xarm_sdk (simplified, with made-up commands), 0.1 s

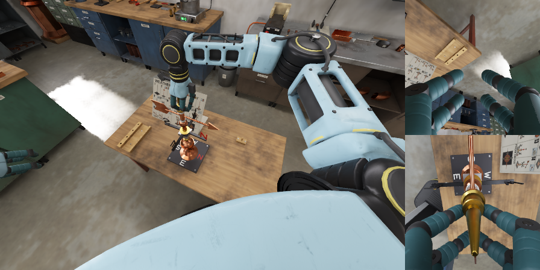R 508 -86 456, 0 0 -100, 68 -73 1, 17, tips 19 -16 131, 19 18 131, -19 6 127, -19 -5 127. L 433 422 470, 50 0 -87, -1 100 0, 21, tips 19 19 131, 19 -19 131, -19 -19 131, -19 19 131. Base. Camera 117 -23 855, 51 -18 -84, -34 -94 0
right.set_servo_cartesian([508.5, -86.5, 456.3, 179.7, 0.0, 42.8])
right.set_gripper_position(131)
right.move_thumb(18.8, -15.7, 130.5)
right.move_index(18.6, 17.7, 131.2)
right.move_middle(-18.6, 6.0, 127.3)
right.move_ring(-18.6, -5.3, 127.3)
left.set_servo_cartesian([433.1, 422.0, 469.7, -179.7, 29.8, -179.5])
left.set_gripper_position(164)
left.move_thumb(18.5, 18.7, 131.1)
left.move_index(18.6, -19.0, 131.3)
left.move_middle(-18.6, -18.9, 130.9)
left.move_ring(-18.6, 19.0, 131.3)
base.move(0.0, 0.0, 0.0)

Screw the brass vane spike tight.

right.set_servo_cartesian([505.5, -73.2, 455.8, 179.8, -0.1, 8.8])
right.set_gripper_position(19)
right.move_thumb(18.6, -2.3, 125.1)
right.move_index(19.6, -5.4, 121.2)
right.move_middle(-18.6, -4.5, 122.1)
right.move_ring(-18.6, 5.2, 122.1)
left.set_servo_cartesian([433.9, 422.1, 469.2, -179.7, 29.7, -179.4])
left.set_gripper_position(163)
left.move_index(18.6, -19.4, 131.4)
left.move_middle(-18.6, -19.6, 130.9)
left.move_ring(-18.6, 18.8, 131.2)
base.move(-0.1, 0.0, 0.0)
